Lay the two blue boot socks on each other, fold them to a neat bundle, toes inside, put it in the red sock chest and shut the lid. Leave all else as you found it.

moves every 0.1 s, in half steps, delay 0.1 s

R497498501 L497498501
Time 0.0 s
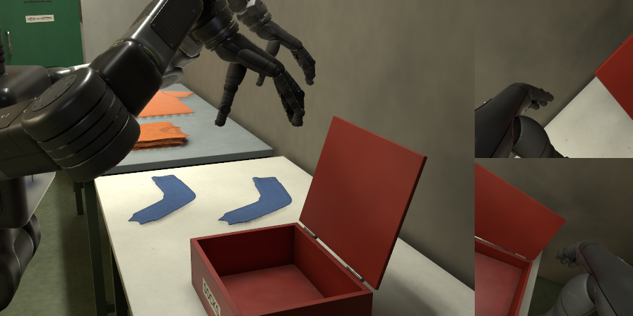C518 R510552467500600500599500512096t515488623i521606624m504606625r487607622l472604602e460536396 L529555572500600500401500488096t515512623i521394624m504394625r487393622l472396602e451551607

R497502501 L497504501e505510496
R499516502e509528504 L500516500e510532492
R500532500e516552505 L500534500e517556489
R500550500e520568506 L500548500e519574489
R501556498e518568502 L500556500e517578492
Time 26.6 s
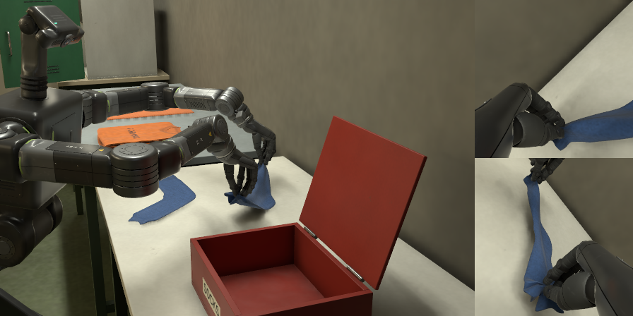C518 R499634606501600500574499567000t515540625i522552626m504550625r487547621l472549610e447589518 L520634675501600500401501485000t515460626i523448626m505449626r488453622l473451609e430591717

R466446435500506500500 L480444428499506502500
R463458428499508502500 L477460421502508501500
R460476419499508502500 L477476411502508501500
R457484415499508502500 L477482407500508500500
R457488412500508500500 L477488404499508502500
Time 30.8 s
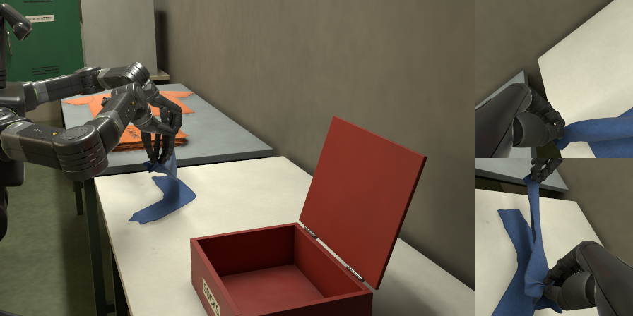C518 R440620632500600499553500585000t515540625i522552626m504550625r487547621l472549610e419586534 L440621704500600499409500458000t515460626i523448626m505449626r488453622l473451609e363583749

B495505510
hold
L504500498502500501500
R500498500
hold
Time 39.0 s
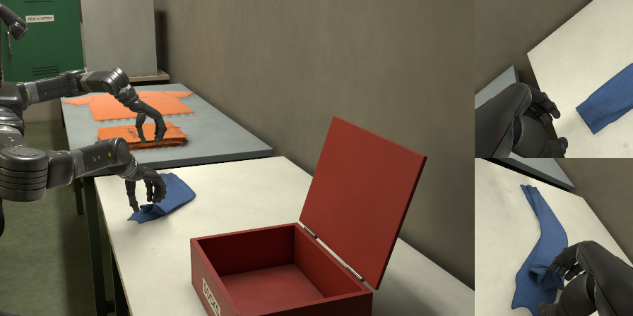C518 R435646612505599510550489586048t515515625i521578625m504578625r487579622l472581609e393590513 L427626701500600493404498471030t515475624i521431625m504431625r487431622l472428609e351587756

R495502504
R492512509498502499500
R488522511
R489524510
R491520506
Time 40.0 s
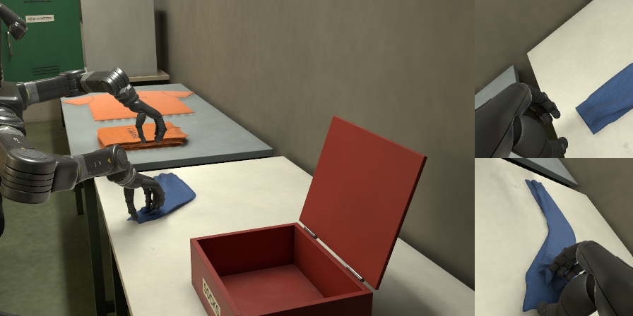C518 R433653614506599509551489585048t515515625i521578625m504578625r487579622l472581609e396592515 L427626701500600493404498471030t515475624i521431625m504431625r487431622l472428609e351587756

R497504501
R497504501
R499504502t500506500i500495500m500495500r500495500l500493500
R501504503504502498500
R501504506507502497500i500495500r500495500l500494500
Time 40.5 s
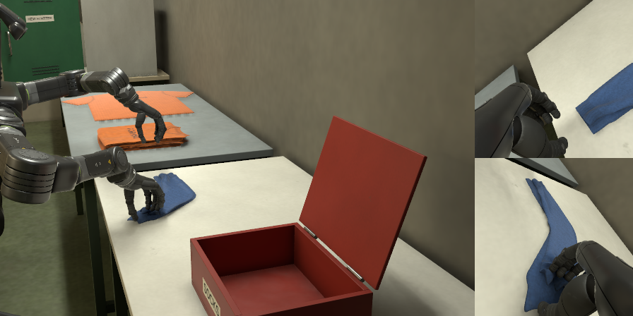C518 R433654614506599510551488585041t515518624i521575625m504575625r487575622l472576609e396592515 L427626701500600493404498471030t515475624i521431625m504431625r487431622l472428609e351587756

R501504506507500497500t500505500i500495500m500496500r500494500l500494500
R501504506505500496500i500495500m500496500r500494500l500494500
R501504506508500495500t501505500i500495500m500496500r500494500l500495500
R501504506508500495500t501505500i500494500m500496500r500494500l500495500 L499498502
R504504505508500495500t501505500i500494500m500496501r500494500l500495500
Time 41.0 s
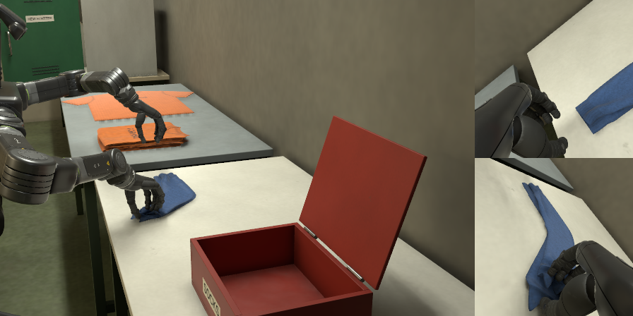C518 R434653615509598515551483584029t514524624i521567626m504568625r487567622l472568609e395592515 L427626701500600493404498471030t515475624i521431625m504431625r487431622l472428609e351587756

R504504505508500495500t501504500i500494500m500496501r500494500l501495500
R503502507507500497500t500504500i500494500m500495500r500494499l501495500
R501502506505500496500t500504500i500494500m500494500r500494499l500495500
R503502507508500495500t500504500i500494500m500495500r500494500l500496500
R501502506508500495500t500504500i500493499m500495500r500495500l500496500
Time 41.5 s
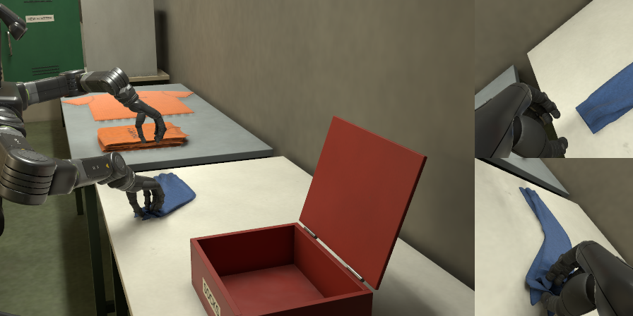C518 R435653617512597520550477583014t515530624i521558626m504560625r487558622l472560609e395593514 L427626701500600493404498471030t515475624i521431625m504431625r487431622l472428609e351587757

R501502506508500495500t500504500i500493499m500495500r500495500l500496500
R501502506505500496500t500504500i500494500m500495500r500494500l500496500
R501502506505500496500t500504500i500495500m500495500r500495500l500495500
R502502504504500498500t500504500i500494499m500495500r500494500l500495500
R501502503t500505500m500494500l500495500
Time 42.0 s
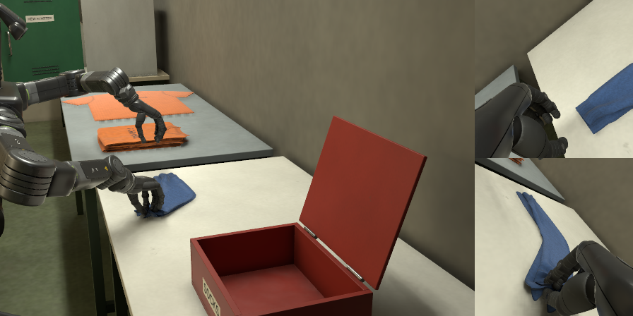C518 R436654618515596524549471582002t515535624i521551626m504553626r487550622l472553609e395593514 L427626701500600493404498471030t515475624i521431625m504431625r487431622l472428609e351587757

Rt500506500m500494500l500496500
Rt500504499m500499499
Rt500509497i499492497m501497498
Rt501515495i499489496m501495497
R500504500t501518494i498488495
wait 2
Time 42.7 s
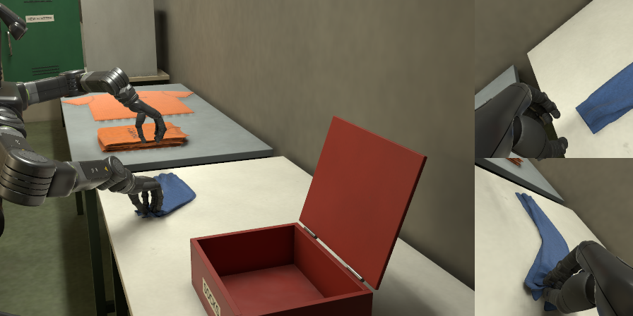C518 R436654618515596525549471582000t515537625i521551626m504550626r487547622l472549609e395593514 L427626701500600493404498471030t515475624i521431625m504431625r487431622l472428609e351587757

hold
R501498503 L494492506499502502500t500503500i500497500m500498500r500497500l500498500
R502492504 L489484510497504501500t500508500i500492500m500492500r500491500l500492500
R505478508 L479468517496508499500t500511500i500489500m500489500r500489500l501491500
R506466513496500502500 L469456523496510499500l501493500
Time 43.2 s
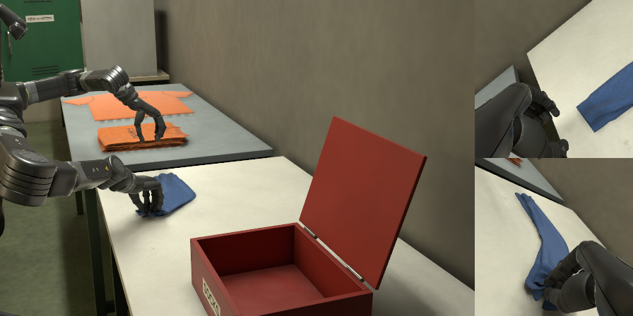C518 R436652619515596525550471582000t514537625i520551626m504549625r487547622l472549609e395593515 L426623703499600492404497474044t515482624i521424626m504424625r487423622l472422609e348587758

R511454524490500505500 L462444530494512501500l500496500
R517450533485498509500 L458440532494514501500e446476525
R528452542479494510500 L458438535492516502500
R533460548475490513500 L458438535493516500500l500499500
R538468556475484513500 L458438535493516503500
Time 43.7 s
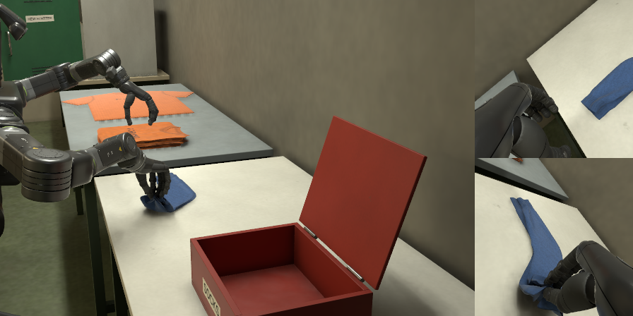C518 R442642626507599512548486586000t514537625i520551626m504549625r487547622l472549609e407594524 L416609710497599487401495485052t515487624i521420625m504419625r487420622l472417609e336582764

R540478559478478512500 L458438532493514503500
R537490560477474509500 L458438532493514503500
R530500557478472507500 L458438532493514500500
R521508556480472506500e555492588 L456438531493516503500
R515516555480472506500 L458438532493514503500
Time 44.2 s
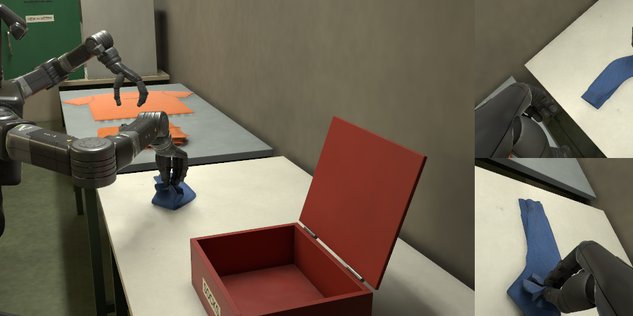C518 R450641640498600493529507595000t514537625i520551626m504549625r487547622l472549609e424593544 L406594718494598482400494498053t515487624i521420625m504419625r487420622l472417609e326580766

R509522549481474504500m500496498 L460442529493514503500
R503526543482476502500 L465448528494512501500
R502528534484480502500 L474460519496510502500
R499526528486482500500 L481472511499506502500
R498522518490488501500 L491486503499504502500
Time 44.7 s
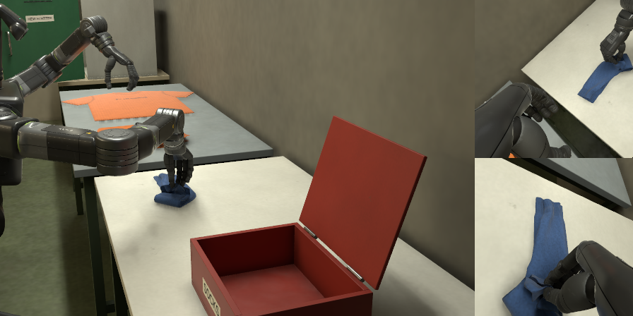C518 R451647649498598478510522597000t514537625i520551626m504549625r487547622l472549609e432594561 L399584724491597479401492508053t515487624i521420625m504419625r487420622l472417609e321578767

R498514511496492499500t502516494
R499508502507496500500t501510496i500495498m500502499r500505501l499505501
R499504497517498499500t501497499i501509500m500513500r500511500l499515501
R499504494523500498500t500488500i501517500m500518501r499520500l500521500
R498504496523500498500t500485500i500518499m500515500r500515500
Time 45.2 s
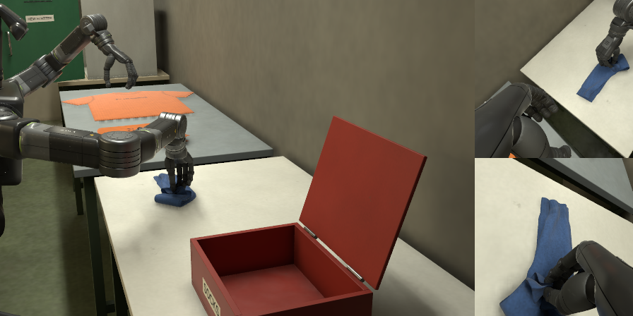C518 R451650651499599484506516599010t515534624i521559626m504560625r487558622l471562610e431596560 L399583724490597479401492508053t515487624i521420625m504419625r487420622l472417609e321577767

R499500497516500498500m500510500r501509499 L498498499
Rt500496500i500504500r501506500l501504500
hold
hold
hold
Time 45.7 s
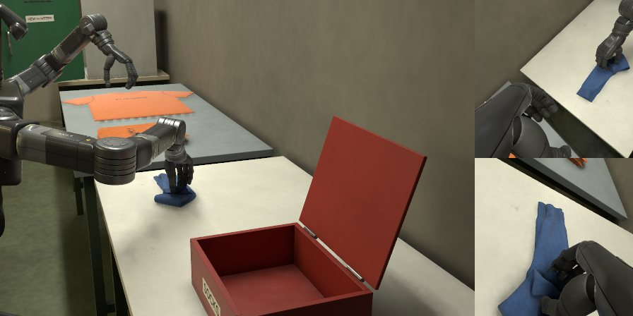C518 R451650651500600491506509599031t515523624i521570626m504570625r488571622l472572610e430598557 L399583724490597479401492508053t515487624i521420625m504419625r487420622l472417609e321578767

hold
hold
R497500498 L498498496
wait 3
R499498502504500501500 L499498497
R498498506510500499500 Le498492499
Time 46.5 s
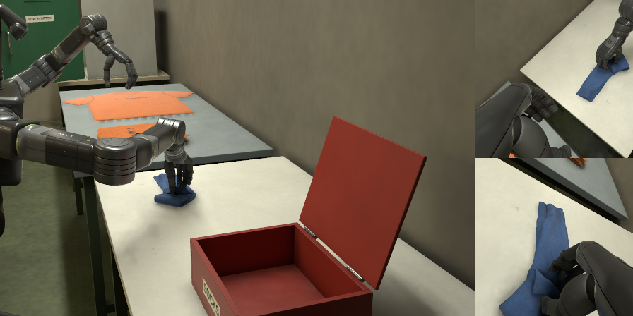C518 R451650651500600492506508599031t515523624i521570626m504570625r488571622l472572610e430598557 L398583724490597479401492508053t515487624i521420625m504419625r487420622l472417609e321577767

R497498515514500500500
R497498522517500499500
R495500533514500500500
R495500540 L498498499
R496496543504500501500
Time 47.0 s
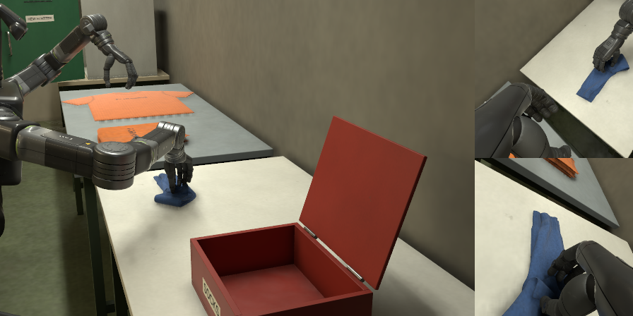C518 R451651658500600502506498600031t515523624i521570626m504570625r488571622l472572610e430601558 L399583724490597479401492508053t515487624i521420625m504419625r487420622l472417609e321577767

R494490542
R496478536e511488531
R495466526501502498500
R498456506504504498500
R499454483506508499500t500498500i500503500m500503500r500502500l500503500
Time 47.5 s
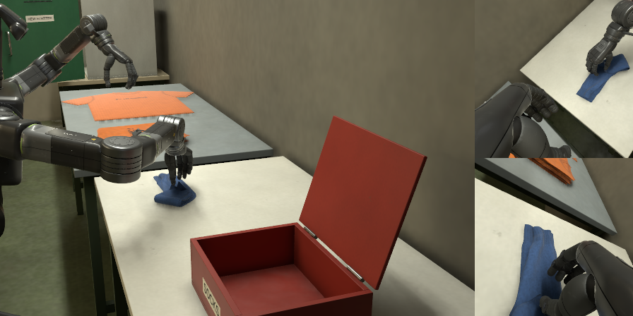C518 R450645666500600504507496600031t515523624i521570626m504570625r488571622l472572610e432599564 L399583724490597479401492508053t515487624i521420625m504419625r487420622l472417609e321577767

R499462454513514499500t500492500i500508500m500508500r500508500l500508500
R498474430518520498500t500490500i500510500m500510500r500510500l500510500
R497486412521526497500
R497490405522528495500
R495492409522528495500
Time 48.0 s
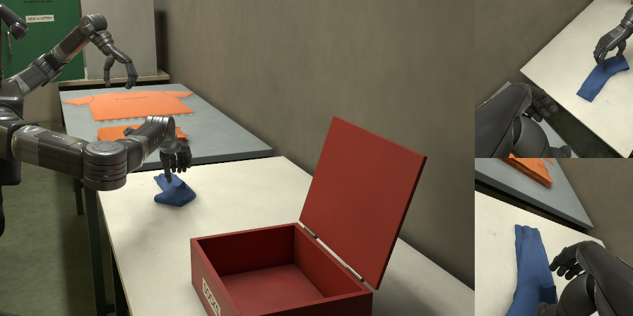C518 R450640650505598518524482595051t515514624i521580626m504580625r488581622l472583610e423598543 L399583723490597479401492508053t515487624i521420625m504419625r487420622l472417609e321577767

R496494419519524496500
R497496438514518497500
R498498458509512497500
R499498480
hold
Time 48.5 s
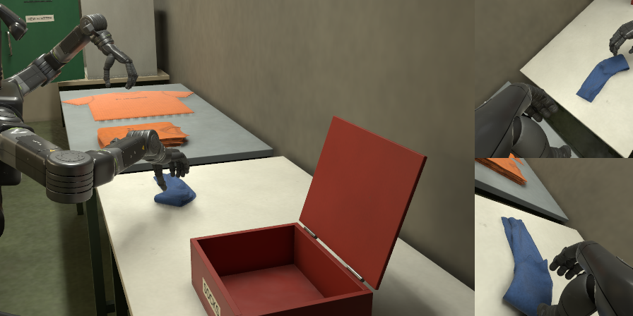C518 R450639637511595528536470588052t515513624i521580626m504580625r488581622l472583610e411597528 L399583723490597479401492508053t515487624i521420625m504419625r487420622l472417609e321577767

hold
R497502501
R496510502500502500500
R495524504e504502505
R492534505498504499500
R492538505
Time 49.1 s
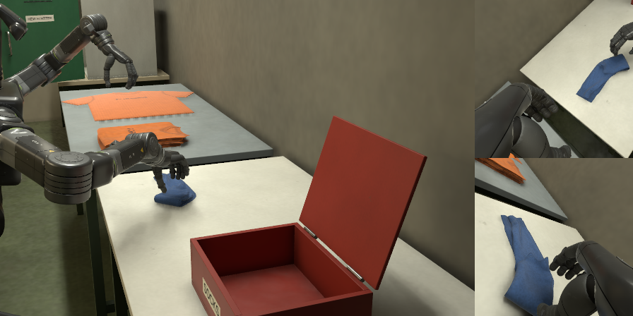C518 R449642637511596527537470588052t515513624i521580626m504580625r488581622l472583610e412598528 L399583723490597479401492508053t515487624i521420625m504419625r487420622l472417609e321577767

R492540505500502500500
R496536502
R497530501
R498520499
R498514499t500504500i500497500m500497500r500497500l500499500
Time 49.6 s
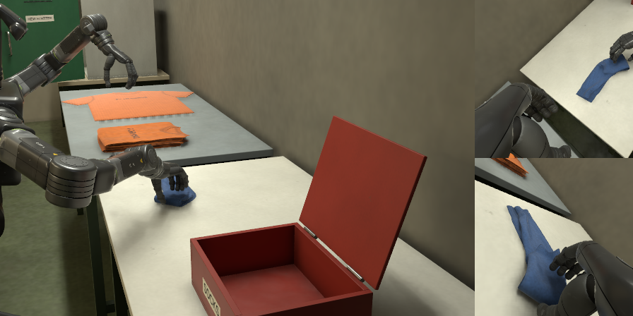C518 R449651638512596527538471588052t515513624i521580626m504580625r488581622l472583610e412601529 L399583723490597479401492508053t515487624i521420625m504419625r487420622l472417609e321577767

R500506500t500506500i500495500m500495500r500495500l500497500
R501500503501500498500i500495500m500495500r500495500
R501500506504500498500t500504500i500494500m500495500r500494500l500497500
R501500506t500504500i500494500m500495500r500494500l500497500
R501500506504500498500i500494500m500495500r500494500l500497500
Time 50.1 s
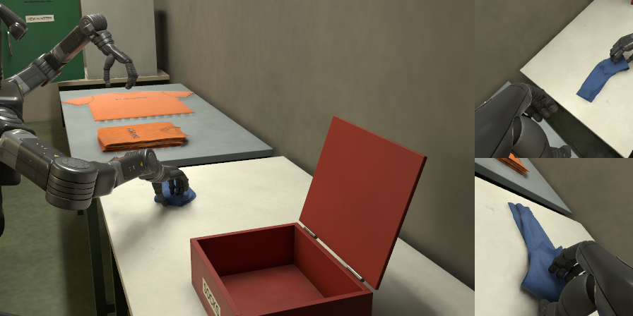C518 R449652639512595528538469587039t515520624i521573626m504574625r488574622l472579610e412602530 L399583724490597479401492508053t515487624i521420625m504419625r487420622l472417609e321577767

R501500506504500498500t500503500i500494500m500495500r500494500l500497500
R501502506504500498500t500503500i500494500m500495500r500494500l500497500
R501502506504500498500t500504500i500494500m500495500r500494500l500497500
R501502506504500498500i500494500m500495500r500494499l500497500
R501502506t500503500i500494500m500495500r500494499l500496500
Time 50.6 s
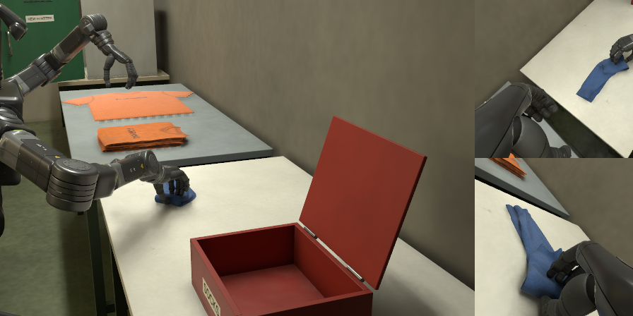C518 R450653640514594531538466586025t515525624i521564626m504566625r488564622l472574610e413603530 L399583723490597479401492508053t515487624i521420625m504419625r487420622l472417609e321577767

R501502506504500498500t500503500i500493499m500495500r500494500l500496500
R501502506t500504500i500493499m500495500l500495500
R502504504506500499500i500494500m500495500r500495500l500494500
R502504504t500504500i500495500m500495500r500494500l500494500
R502504504503502499500i500494500m500495500l501494500
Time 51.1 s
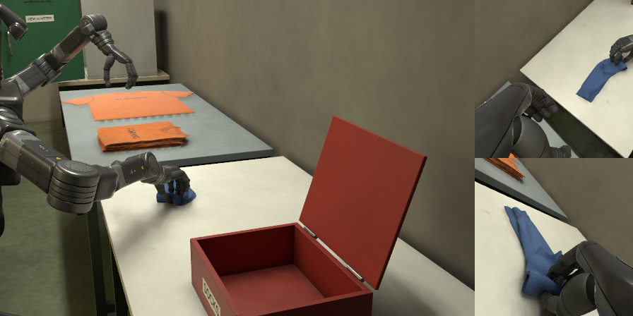C518 R450653642515593534537463585012t515530624i521556626m504558626r488556622l472567610e413604531 L399583723490597479401492508053t515487624i521420625m504419625r487420622l472417609e321577767

R501504506503502499500t500504500i500493499m500494500r500495500l501493500
Rt500505500i500492498m500494499r500494500l500494500
R500506500501500498500t500503500m500493499l500494499
Rt500501500i499496499m500493499l500494499
Rt500504499m501498499r500498499l500493500
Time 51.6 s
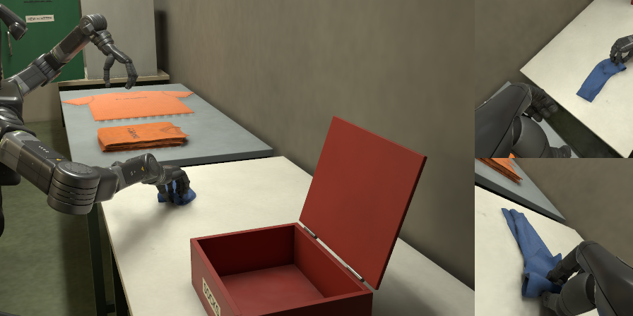C518 R451653643516592536537461584007t515530625i522551626m503552626r487549622l472557609e413605531 L398583723490597479401492508053t515487624i521420625m504419625r487420622l472417609e321577767

Rt501511498i498493498m501497498l500493500
Rt501518495i499490496m501495497
Rt502522493i499487495m500493497
hold
hold
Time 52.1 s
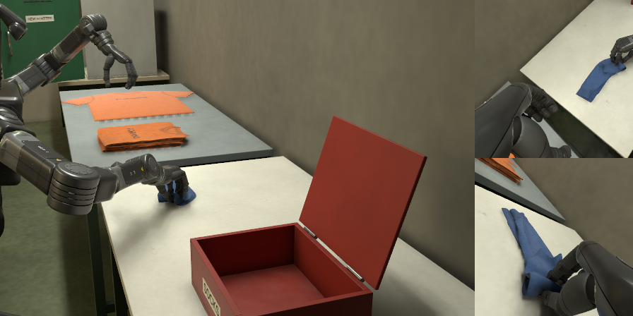C518 R451653643516592536537461584005t515532625i523551626m503553627r487548622l472549609e413605531 L398583723490597479401492508053t515487624i521420625m504419625r487420622l472417609e321577767

Rt502521493
Rm501492496
R498502499
R497492501
R497482505
R496470509499498502500
R496462514496494502500
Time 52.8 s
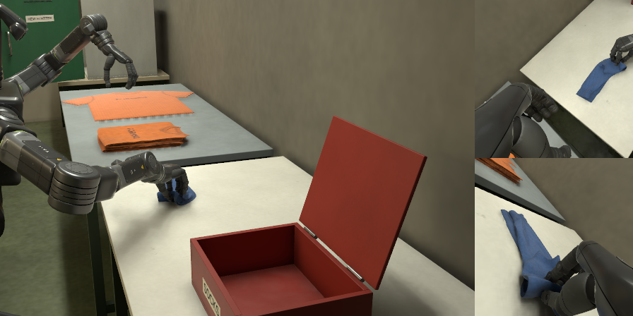C518 R451650644515592535537462585004t515532625i523550626m503552626r487548622l472549609e413604531 L399583724490597479401492508053t515487624i521420625m504419625r487420622l472417609e321577767

R495454518491488503500
R496452524485482505500
R496452528480476506500
R494454532477472506500e541466551
R492458535477470506500e541468558
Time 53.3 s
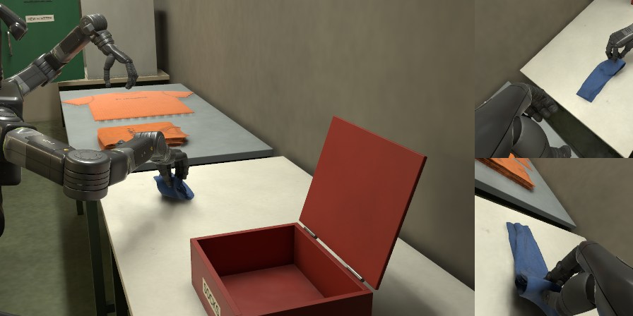C518 R450640649507597524524475594004t515532625i523550626m503552626r487547621l472549609e421598539 L399583724490597479401492508053t515487624i521420625m504419625r487420622l472417609e321577767

R489464538478468505500
R487472542479466503500
R489476543480464501500t501522493
R489478546481464500500
R488480547482464498500
